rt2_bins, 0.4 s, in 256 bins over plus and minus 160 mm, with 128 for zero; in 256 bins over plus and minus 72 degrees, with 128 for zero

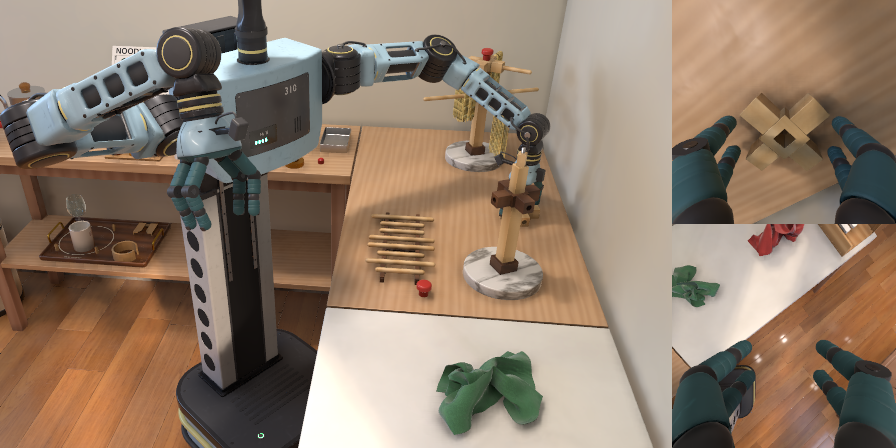R 453 -371 431, 37 -13 -92, 1 -99 14, 66, tips 19 -41 131, 19 41 131, -19 41 131, -19 -41 131. L 403 587 33, 0 0 -100, -4 100 0, 99, tips 19 58 131, 19 -58 131, -19 -58 131, -19 58 131. Base. Camera 1120 -798 897, -61 59 -53, 70 72 0

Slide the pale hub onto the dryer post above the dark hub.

0 128 128 128 128 128 128 104 128 128 128 128 128 128 128 128 128 128 128 128 128 128 123 128 128 129 83 128 117 128 128 138 128 128 137 128 128 118 128 128 128 128
